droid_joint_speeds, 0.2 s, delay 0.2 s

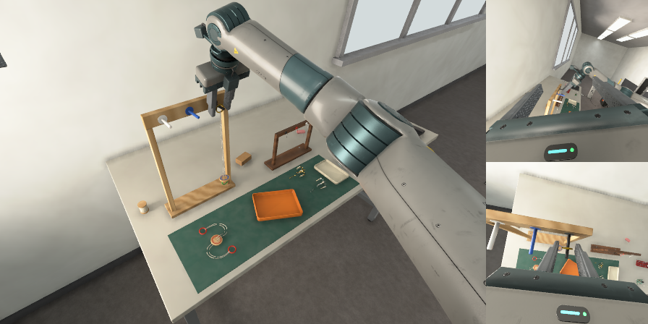R joints 87 -16 -63 52 -122 88 12, 732 252 396, 33 25 -91, 76 -65 10, 41. L joints 15 54 64 126 -74 87 25, 411 490 635, 85 -51 -7, -44 -79 43, 128. Torso joints 824. Camera 136 26 756, 72 19 -67, 25 -97 0

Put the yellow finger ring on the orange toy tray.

[-0.02, 0.02, -0.01, 0.07, -0.02, -0.01, 0.03, 0.77, 0.00, 0.00, 0.00, 0.00, 0.00, 0.00, 0.00, 0.00, 0.000]
